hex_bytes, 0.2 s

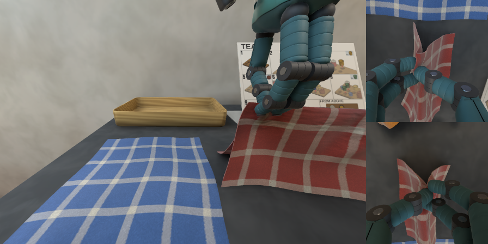R 304 42 159, 1 100 0, 0 0 -100, 0, tips 0 -1 141, 12 9 143, -12 -5 144. L 113 41 172, 0 100 1, -1 -1 100, 0, tips 0 -7 141, 12 -20 144, -12 -17 145. Base. Head 0 23. Camera 975, 0 39 92, 100 0 0

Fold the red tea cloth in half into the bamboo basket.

8007CC751800800800FFF80080080080080080080080080080183C75F800800800FFF800800800800800800800800800800800800800800
